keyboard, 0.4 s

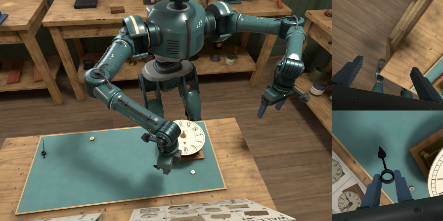R 11 732 397, 0 100 0, 25 0 97, 25. L 424 639 602, 0 100 0, -89 0 -46, 90. Base. Camera 1632, 1 73 68, 100 -1 0

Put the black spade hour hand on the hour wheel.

R> d37 r43 w69 q11 x25
